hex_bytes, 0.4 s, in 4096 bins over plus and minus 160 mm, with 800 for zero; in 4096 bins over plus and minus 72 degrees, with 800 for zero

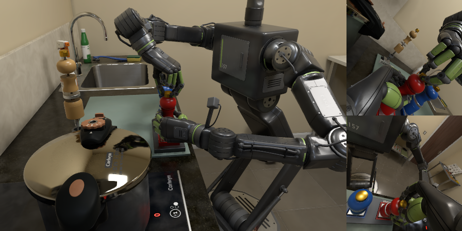R -18 289 751, -2 100 2, 98 2 -22, 15, tips 15 33 124, 24 63 125, 6 63 125, -10 40 62, -21 40 56. L -17 359 744, -20 8 98, 98 1 20, 27, tips 15 -25 124, 20 -67 126, 4 -67 126, -13 -71 121, -28 -65 109. Base. Camera 487, 0 44 90, 100 0 0

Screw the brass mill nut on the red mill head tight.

8157F981280C811C8CFE180D8247F48037F78008037FE7FC80280C7D87F98077DC8017FE805800800800E0D80080080080080080080A80E7F38008008007EE80D800800800800
